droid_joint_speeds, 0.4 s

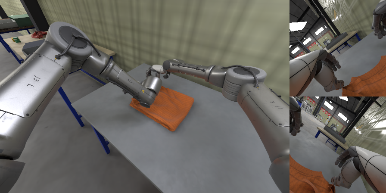R joints 79 34 -82 60 112 -22 -24, 864 -48 877, 22 27 -94, 60 72 34, 39, tips 14 24 134, 25 78 135, 7 79 135, -12 79 131. L joints 103 22 -119 97 66 -91 151, 703 84 876, 22 26 -94, -60 -72 -34, 38, tips 14 -24 134, 25 -78 135, 6 -78 135, -11 -79 131. Torso joints 659. Base. Head 0 42. Camera 142 -1 1363, 74 0 -67, 0 -100 0

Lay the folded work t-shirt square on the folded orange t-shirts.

[0.33, 0.40, -0.42, 0.54, 0.01, -0.03, 0.40, 0.35, -0.005, -0.027, 0.000, 0.000, 0.023, 0.000, 0.000, 0.023, 0.000, 0.000, 0.023, 0.000, 0.20, 0.03, 0.26, 0.18, 0.32, -0.06, -0.02, 0.36, -0.004, 0.022, 0.000, 0.000, -0.026, 0.000, 0.000, -0.023, 0.000, 0.000, -0.023, 0.000, -0.003, 0.000, 0.000, 0.000, 0.00, 0.00]
